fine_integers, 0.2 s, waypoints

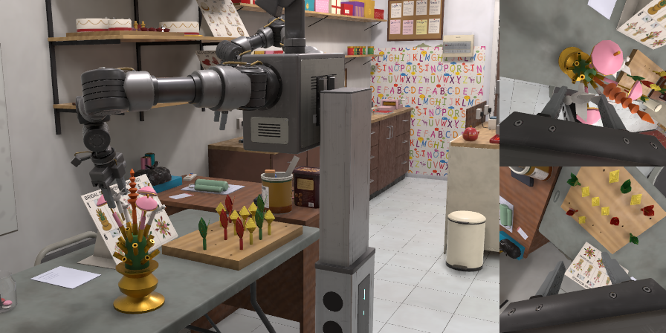R 537 -342 500, 29 -16 -94, -72 62 -32, 68. L 453 354 363, 5 -38 -93, 12 -92 38, 57. Base. Camera -700 1615 769, 48 -86 -19, -87 -49 -2
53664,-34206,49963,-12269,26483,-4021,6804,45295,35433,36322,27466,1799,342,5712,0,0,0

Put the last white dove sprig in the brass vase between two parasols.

53623,-34240,49968,-12282,26490,-4121,6804,45303,34579,34394,27461,1796,399,4754,-2,0,2
